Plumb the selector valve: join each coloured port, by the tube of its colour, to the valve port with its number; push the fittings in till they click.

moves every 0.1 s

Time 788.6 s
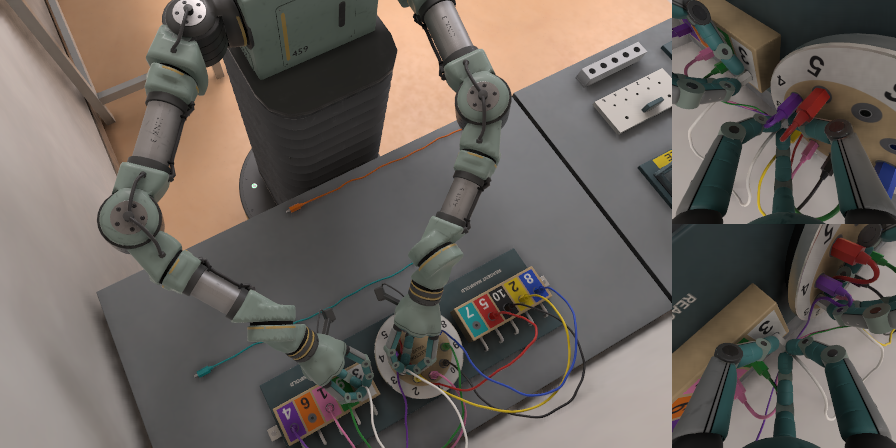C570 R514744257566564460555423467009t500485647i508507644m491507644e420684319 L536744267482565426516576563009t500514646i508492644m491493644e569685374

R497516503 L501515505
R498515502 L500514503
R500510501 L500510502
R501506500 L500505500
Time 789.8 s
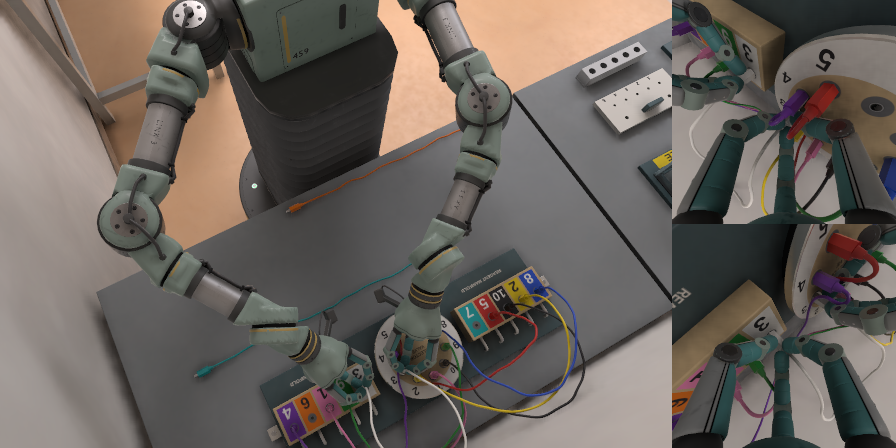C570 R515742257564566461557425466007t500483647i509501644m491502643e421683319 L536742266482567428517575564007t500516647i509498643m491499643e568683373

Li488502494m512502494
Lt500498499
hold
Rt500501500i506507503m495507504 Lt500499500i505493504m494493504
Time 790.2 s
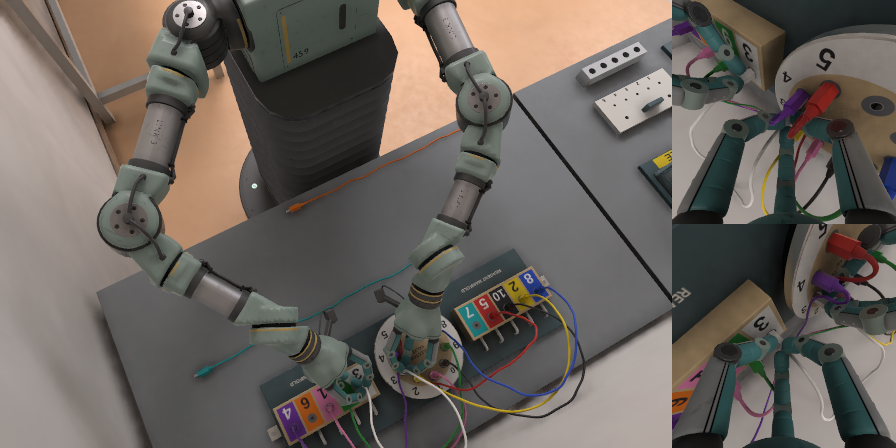C570 R515742257564566461557425466007t500483647i509501644m491502643e421682319 L536742266482567428517575564007t500516647i509498643m491499643e568683373

Ri507509503m494508504 Li506492504m493491504
Rt500502500i507510504m493509505 Li507492504m493490504
Rt500502499i503504502m496503502 Lt500498500i504496502m497496502
R500499503i500499500m500499500 L500498504t500498499i500501500m500501500
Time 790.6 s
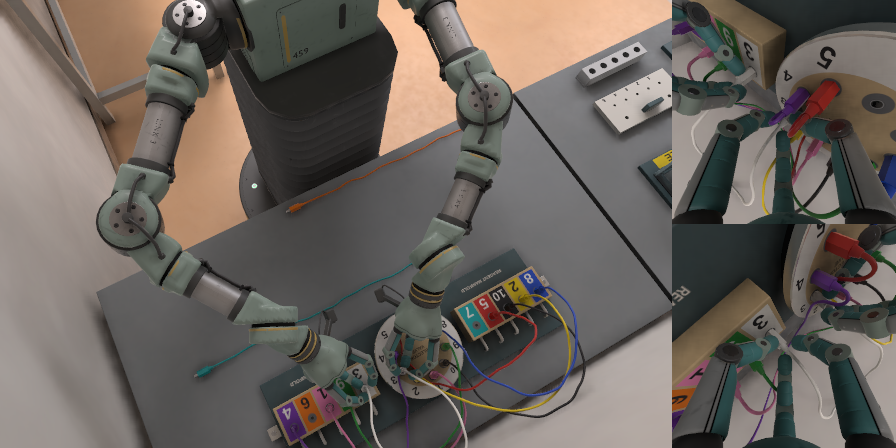C570 R515742257564566461556425466018t500484647i515510648m485510648e421682319 L536742266482566427517575564018t500516647i515490648m485490648e568683373

R495494505500500501500 L501493508501501500500e503494501
R488487508500499503500i498498499 L503487515502502498500m501502499e510484503
R476479511500496508500 L506479527506504495500
R465475514500493514500 L509474537510506491500t500501500
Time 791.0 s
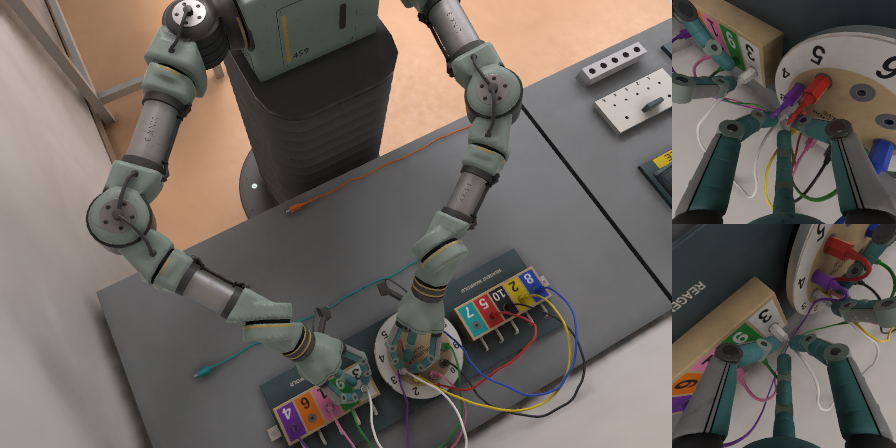C570 R510738258562568462560427467015t500485646i514508647m486508647e418680319 L537738269482569430521572566015t500514646i514491647m486492647e571678374

R460476515501490519500t500499500 L511475541514508488500
R459480514501488522500 L511479541517510486500
R461485511501487523500 L511485538518511485500
R462489509501487524500 L510489535518511485500
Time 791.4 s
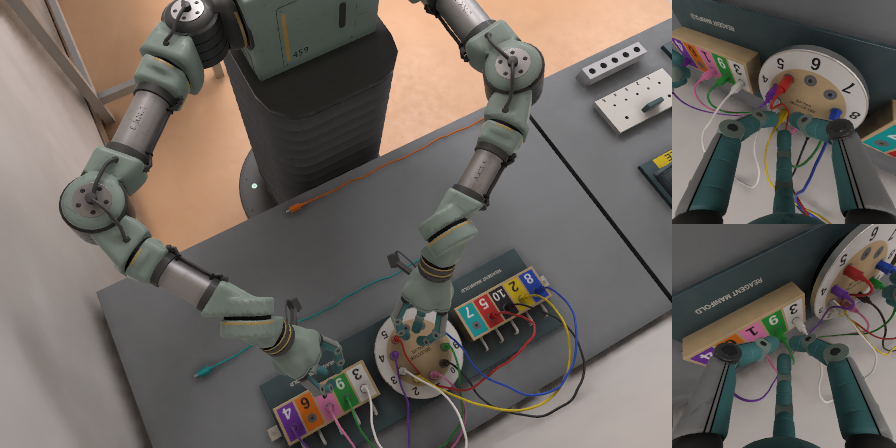C570 R498733262550581469578443476015t500484646i513508647m486508647e412672321 L540733282487582444537556574015t500515646i514492647m486492647e577668377

R464492507501488524500 L509492533518511485500
R465493507501488524500 L509493532518511485500
R466495507501488524500 L508495531518511485500
R466496506501487524500 L509496530518511485500
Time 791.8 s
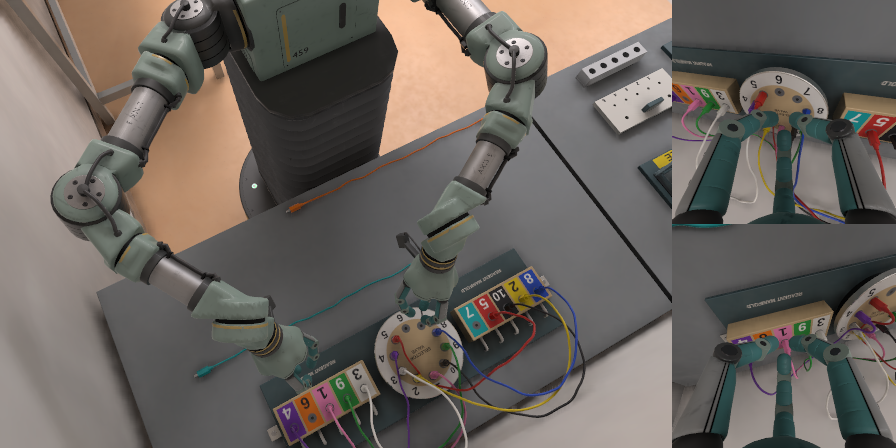C570 R486732264532592475592464486015t500484646i513508647m486508647e412667321 L543732291495592462553535577015t500515646i514492647m486492647e576662377

R467498506500487524500e512484498 L509498529519511485500
R467499505500488524500e514486497 L509499529518511485500
R468500506500488524500 L508501529518511485500
R467501505501488524500 L509502529518510485500
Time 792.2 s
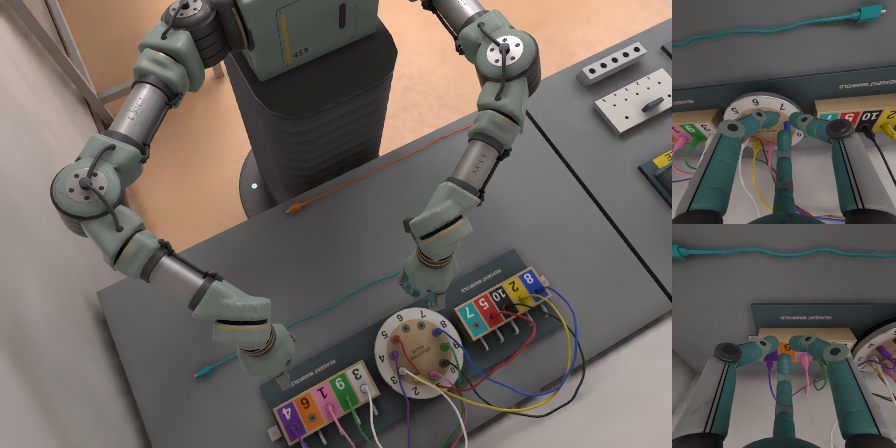C570 R475732265511597478599489499015t500484646i513508647m486508647e414662321 L546732300507598480566511575015t500515646i514492647m486492647e572659376

R468502506501488524500 L508503528518510485500
R468504505501488525500 L509504528518510485500
R467505505500488525500 L509505528518511485500e476501491
R467506505500487524500 L509507529518511485500
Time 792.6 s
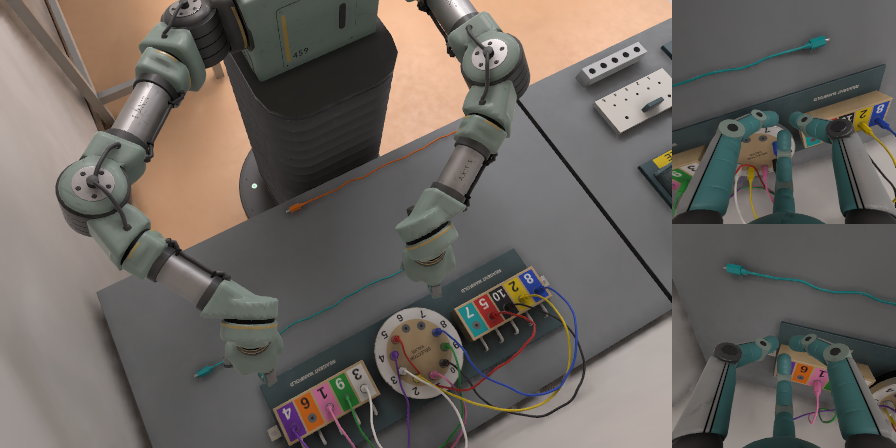C570 R464734266488597479598514512015t500484646i513508647m486508647e416660321 L549734309521598497573486566015t500515646i514492647m486492647e566659374

R467508506500487524500 L509508529518511484500
R468510506501488524500 L509511529518511484500e480513492
R468513506501488524500 L509514529518511484500e484522492
R468517506501488524500e509512496 L508517529518510485500e487529492
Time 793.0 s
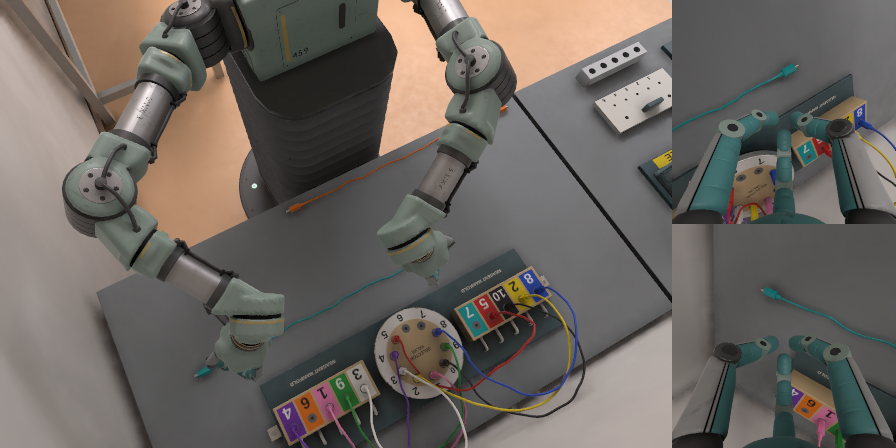C570 R454738268467592477589538525015t500484646i513508647m486508647e418660320 L552737318538592512576462553015t500515646i514492647m486492647e561660372

R469522506501488524500e506520496 L508522528518510485500e486534492
R471527507500488522500 L506527526517510486500e487538494
R477532507500490519500 L503533522514509488500e485542493
R483535507500492515500e507532496 L501536517511507490500e485544496
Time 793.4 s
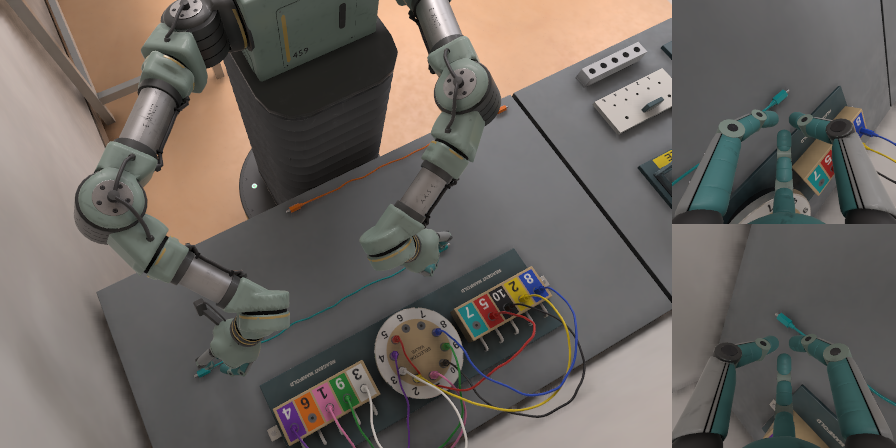C570 R444746269451582473575556535015t500484646i513508647m486508647e419665319 L554746325552582522574443537015t500515646i514492647m486492647e558670370

R491530506500495510500e508530496 L499531511e486537496
R497522504e506525497 L499523506e489526498
R499512503 L499513503501501499500
hold
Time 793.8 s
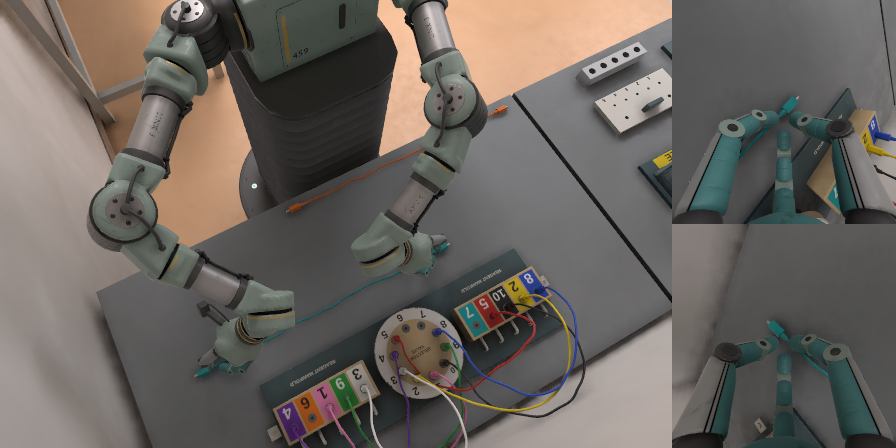C570 R443753270446579471570561538015t500484646i513508647m486508647e421673318 L554753327556579525572439532015t500515646i514492647m486492647e555678369

hold
L500499502500500500500
hold
hold
R496499498 L505499503500499500500
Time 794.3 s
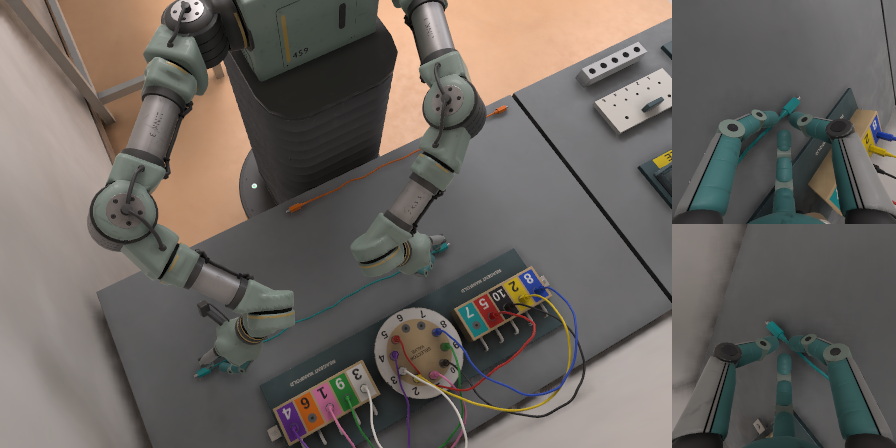C570 R443754270446579471570561538015t500484646i513508647m486508647e421673318 L554754327556579525572439532015t500515646i514492647m486492647e554679369

R492500496500501500500 L509501505500497500500
R487505493 L514506507500495500500
R486510492499502500500 L515512508500495499500
R488513493 L513514506500496499500
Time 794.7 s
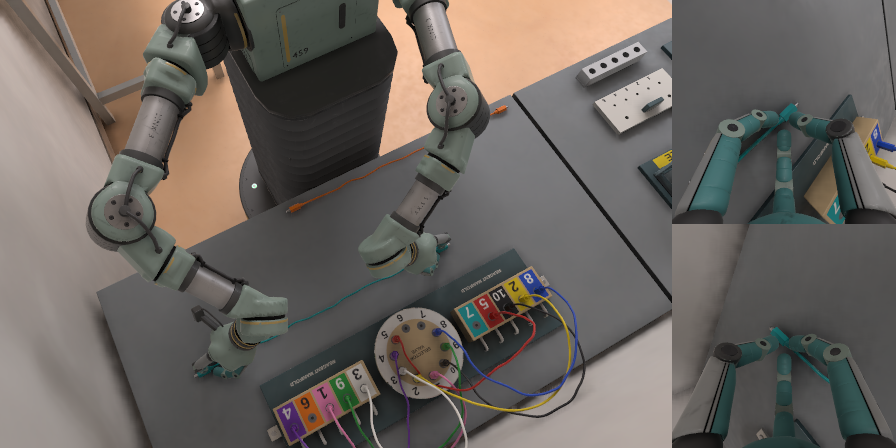C570 R439756268446579472570561537015t500484646i513508647m486508647e419675319 L558756329555579527571438535015t500515646i514492647m486492647e556680369

R493512496 L508512504
R497507499 L504508503500499500500
hold
Ri501502501
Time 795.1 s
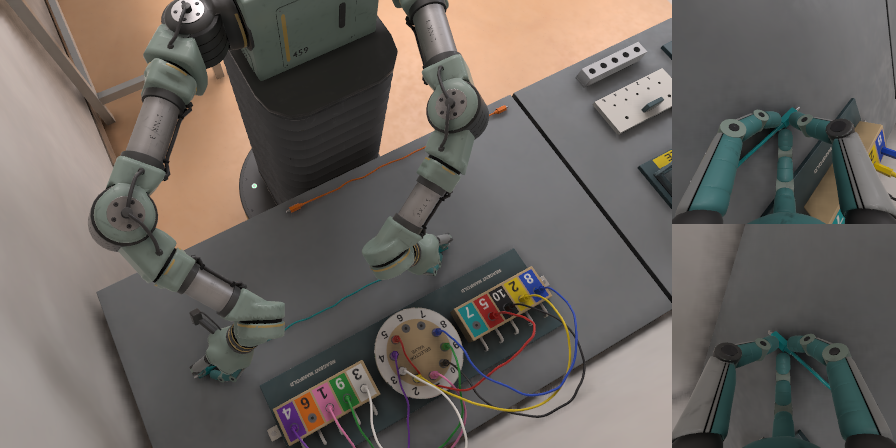C570 R438758267446579471570561536013t500484646i512506646m487506646e419677319 L559758329555578528570438536013t500515646i512495646m487494646e557682370

Li501497501m500497501
Rm499503501 Li502496501
Ri502503501m498504501 Lm499496502
Ri502504502 Li502495502
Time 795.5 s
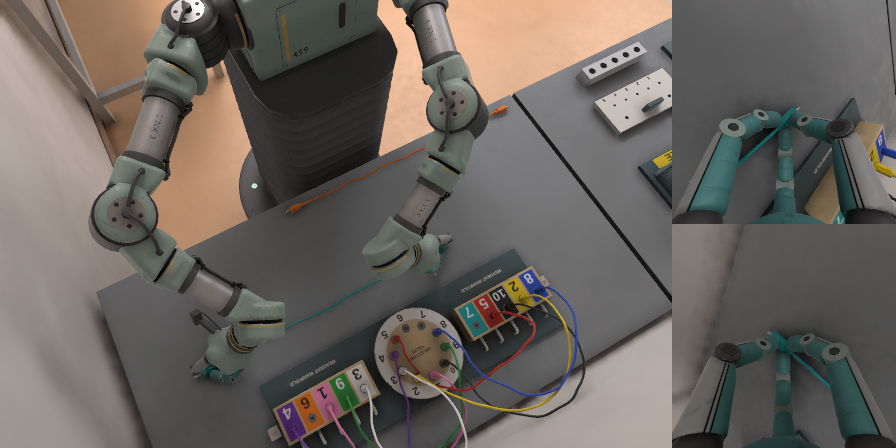C570 R438758267446579471570561536013t500484646i512506645m488506646e419677319 L559758329555578528570438536012t500515646i513495645m488495645e557683370

Li488505496m512505496
Ri502505502m498505502 Li481509487m519509487
Rm497505502 Li483508489m516508489
Ri503506502m497506502 Li486504491m513504491
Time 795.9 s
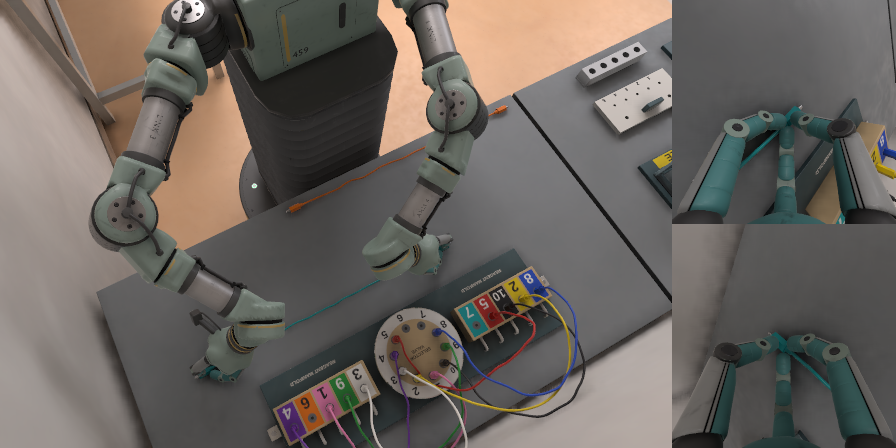C570 R438758266446579471570562536013t500484646i513506646m488506645e419677319 L559759329555578528570438536007t500517647i509499643m492499643e556683370

Ri503506503m497506503 Lt500497500i487502493m513502493
Ri503506503 Lt500497499m512502493
Ri503507503m496506503 Li488502493
Rm496506503
R500502502501500500500m496507503
Ri504507503m495507503
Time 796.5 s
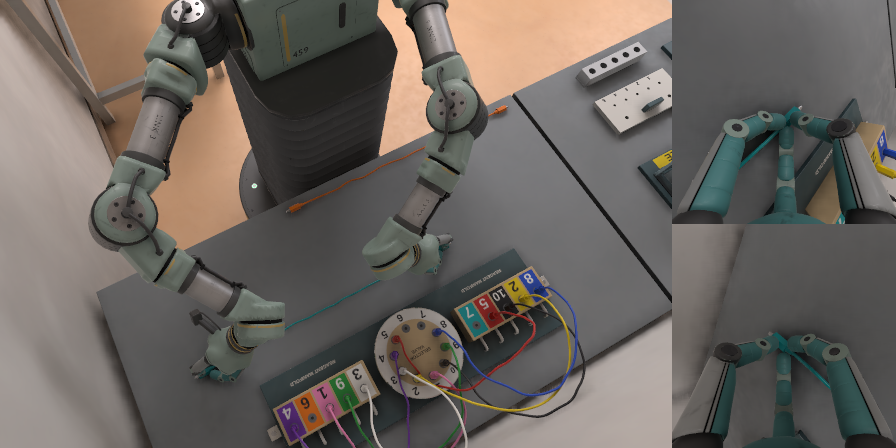C570 R438758266445579471570562536013t500484646i513506646m488507646e419677319 L559759329555578528570438536007t500517647i509498643m491499643e556683370

hold
Ri504508503m495507503
hold
Rm494507503
Ri505508503m494508503
Ri488494495m511493495
Ri481490488m518489488
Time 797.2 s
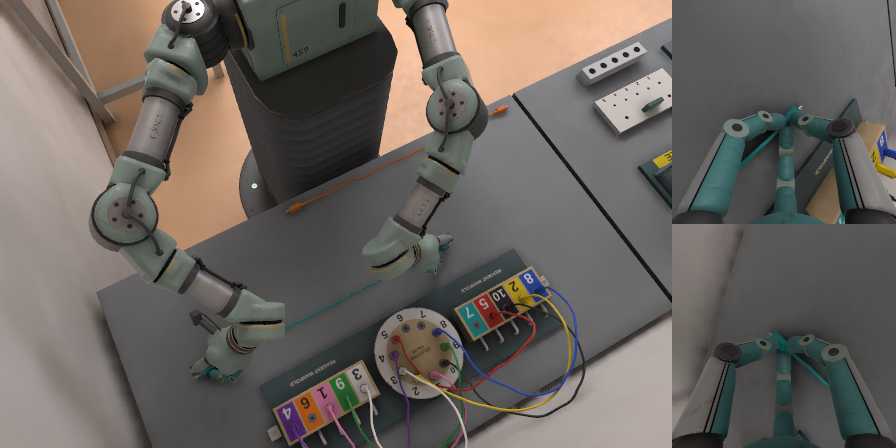C570 R438758267446579472570561536009t500484646i509505645m490505645e419677319 L559759329555578528570438536007t500517647i509498643m491499643e556683370

Ri483491489m517491489
Rt500501500i487495492m514495491
R499499502i489498494m512498493
hold
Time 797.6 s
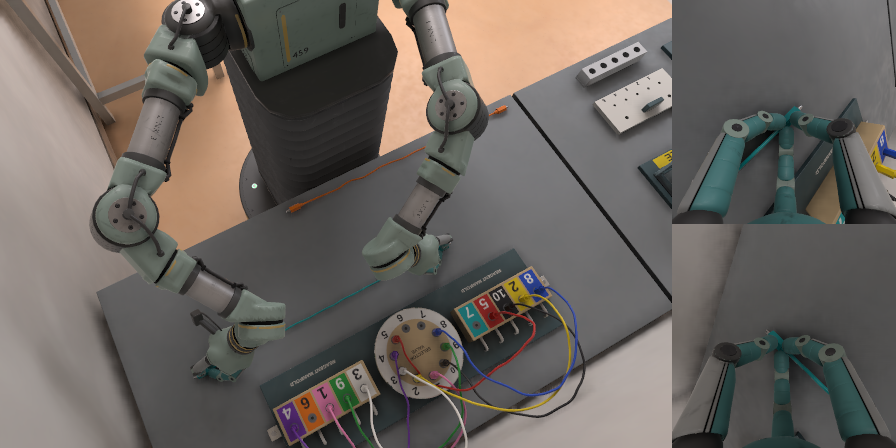C570 R438759267446579472570561536007t500483647i508502644m491502644e420677319 L559759329555578528570438536007t500517647i509498643m491499643e557683370

Rm512498494
Ri490498495m511498494
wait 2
R501492502 L500491501
R503482503500501499500 L499482500499499501500
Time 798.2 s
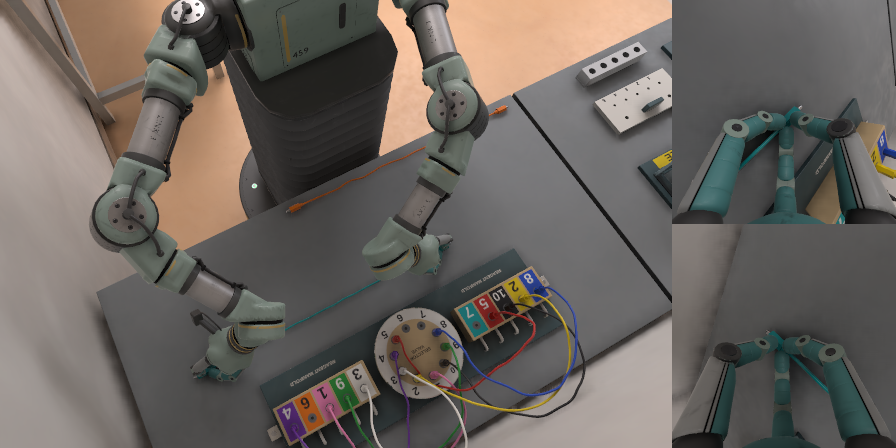C570 R438759267445579472570561536007t500483647i508502644m491502644e419677319 L559759329555578528570438536007t500517647i509498643m491498643e557683370

R508465506500503497500 L498465499498496503500
R514450509501507494500 L497451499496493505500
R522440513502511490500 L498442499493489508500
R527438516503515487500 L499439499491485510500
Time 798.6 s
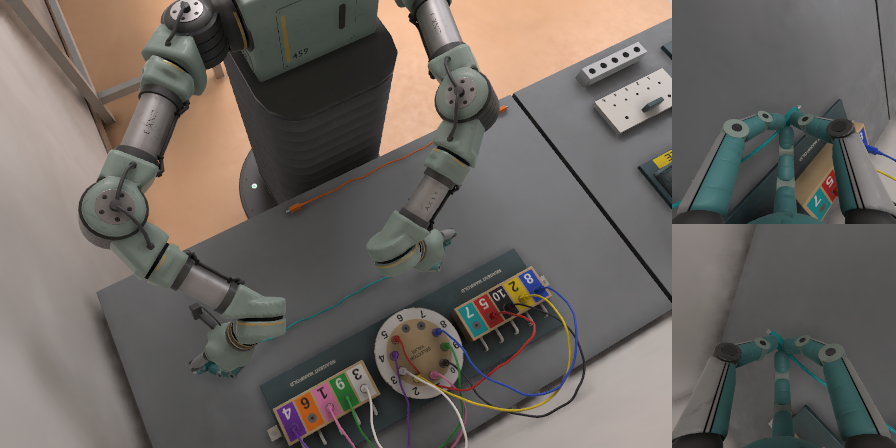C570 R441747269448582475575557533007t500484647i509502644m491502644e418670319 L558747328551581529570442541007t500516646i509498643m491499643e560673370

R531442518504517485500 L501443498489482512500
R532448519504519484500 L501448498488481512500
R533454519504519484500 L502454498488481513500
R533458520504519483500 L502458499488481513500
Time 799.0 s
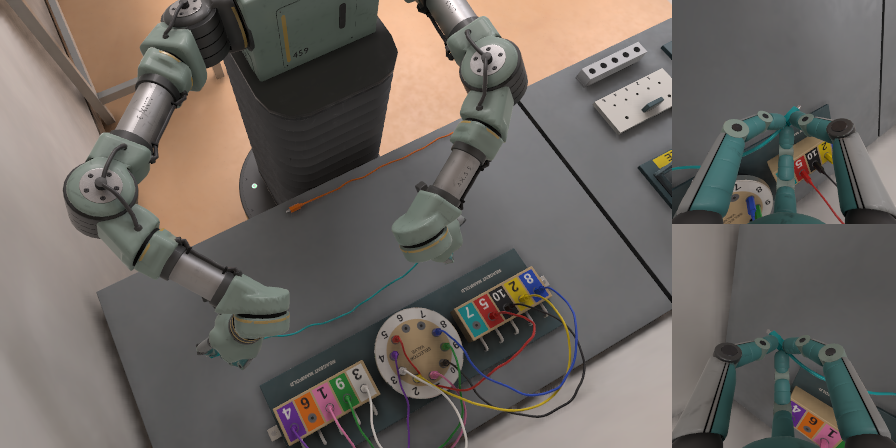C570 R451731274459590487588543519007t500484647i509502644m491502644e419659320 L558731327535590526567457561007t500516646i509498643m491499643e567660374

R533461520504519483500 L503462499489481513500
R533464521504519483500 L503464499489480513500
R534466521504519483500 L504466499488480513500
R535467522504519483500 L503467499488480513500
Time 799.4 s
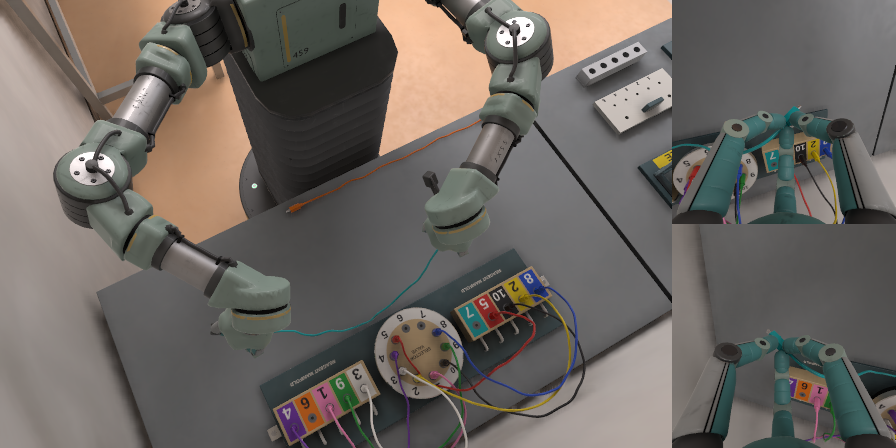C570 R460721279472596497596528504007t500484647i509502644m491502644e419652322 L558721326519596521559472576007t500516646i509498643m491499643e575652379

R536468522504519483500 L504469499488481513500
R538468523504519483500 L503469499488481513500
R539470524503519483500 L503470498488481513500
R541471525503519483500 L503471497488481513500
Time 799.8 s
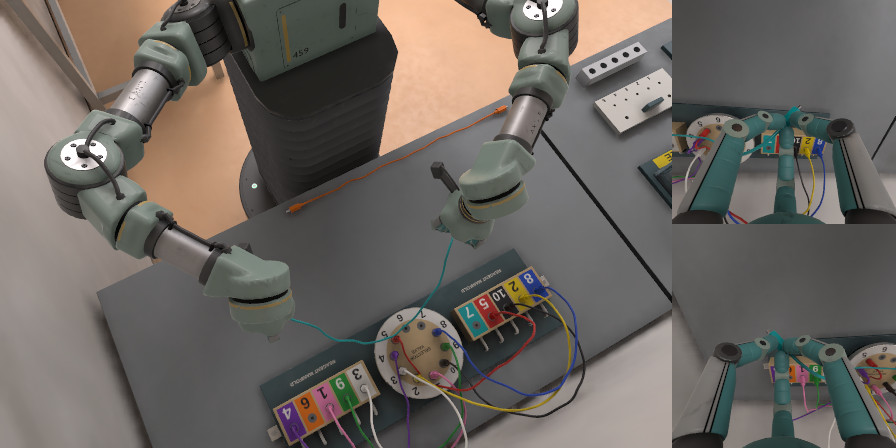C570 R474711287493600505598508483007t500484647i509502644m491502644e419647323 L559711325500600509542491590007t500516646i509498643m491499643e583647386

R543471525503519483500e503487504 L504472496487481513500
R546472525503519482500e504488503 L504473494487481512500
R549473523502519482500 L505473492486481512500
R552474522500518481500 L506474489485482511500
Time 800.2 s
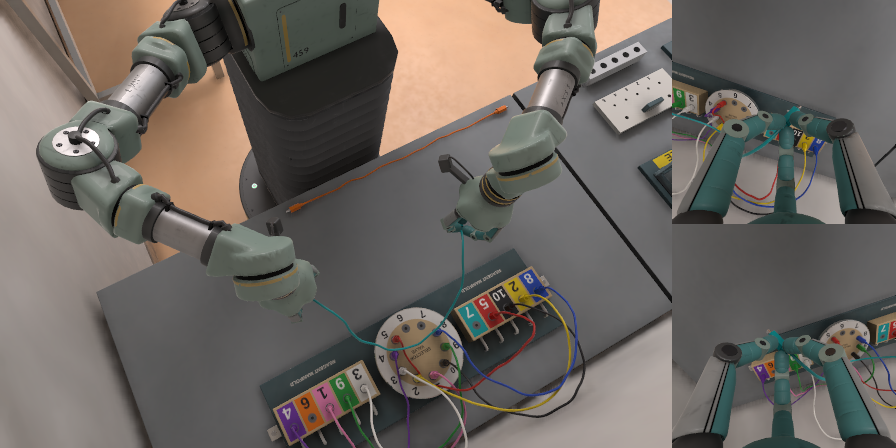C570 R488703294512599507593491463007t500484647i509502644m491502644e419643325 L559703322487599494523508597007t500516646i509498643m491499643e591644392

R555475518498517481500 L508475485483483510500
R559477515496516480500 L510477481482484508500
R562480508494514480500 L513480474480486506500
R563483500491512479500 L516483468478488504500
